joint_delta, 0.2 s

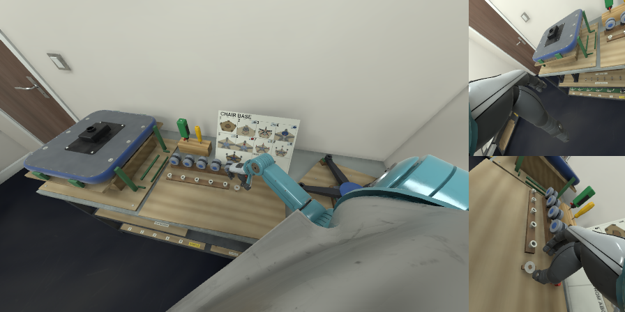R joints 0 18 0 99 26 -60 -13, 430 -285 86, 0 0 -100, 97 26 0, 47, tips 15 16 124, 21 78 126, 4 78 125. L joints -8 54 30 129 58 -88 17, 366 422 349, 0 0 -100, -100 0 0, 96, tips 15 12 123, 21 -106 124, 4 -106 125. Torso joints 445. Base. Head -34 48. Camera 95 -44 720, 55 -37 -74, -56 -83 0

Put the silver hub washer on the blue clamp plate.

R495492492448502558480480t501519497i500487498m500494499 L500500499500500500500500 B500500500 E500500
